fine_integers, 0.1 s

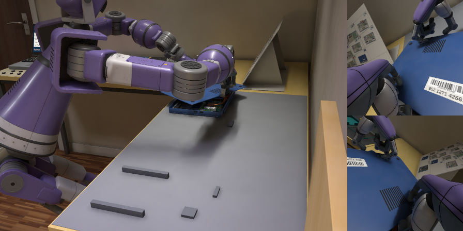R 622 -110 45, 6 5 -100, 69 72 8, 27, tips 16 18 106, 16 76 108, 6 44 75, -10 40 66. L 585 68 44, 7 -2 -100, -91 41 -7, 28, tips 16 -17 106, 16 -76 108, 6 -44 74, -10 -40 66. Base. Camera -85 -1199 514, 37 84 -39, 90 -42 -5
62180,-11032,4499,11549,28796,1092,2703,1593,1784,10630,1613,7595,10765,595,4379,7458,-978,4036,6618,58511,6815,4445,-16831,25900,-829,2757,1558,-1728,10648,1623,-7618,10756,606,-4353,7425,-995,-4008,6583,0,0,0

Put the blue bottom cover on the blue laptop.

63253,-10095,4648,9406,29632,1287,2628,1944,1769,10536,1610,7589,10765,593,4377,7465,-958,3989,6668,56908,6153,4734,-18800,24469,-750,2608,2022,-1709,10460,1609,-7622,10785,607,-4362,7467,-993,-4008,6625,5,-2,-3
